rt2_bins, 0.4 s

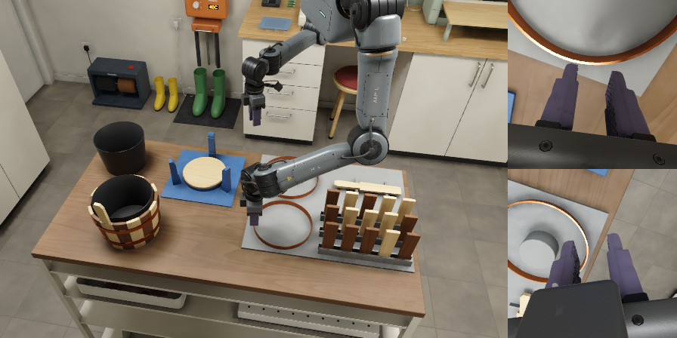R 240 -92 209, 0 5 -100, 7 -100 -5, 30. L 337 255 74, -1 -6 -100, 25 96 -7, 30. Base. Camera 579 1110 1155, -19 -69 -69, -96 26 1

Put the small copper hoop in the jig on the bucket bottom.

0 73 147 78 132 127 128 174 102 173 127 125 129 107 175 128 128 128
